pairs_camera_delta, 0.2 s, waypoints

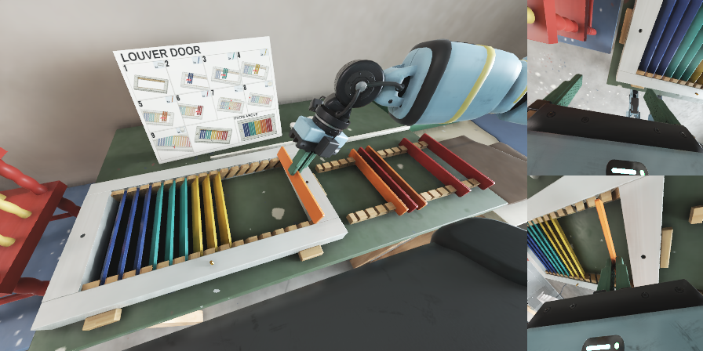R 77 -14 428, -40 70 60, 87 7 49, 5. L -396 123 196, 0 64 77, 96 -21 18, 110. Base. Camera 1258, 0 -63 -77

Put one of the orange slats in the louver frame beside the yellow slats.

R: position x=-63 y=+11 z=-5 rotation rx=-2.8 ry=-6.3 rz=+5.3 grip=-5 | L: position x=+0 y=+0 z=+0 | base forward=+0 left=+0 turn_left=+0.0
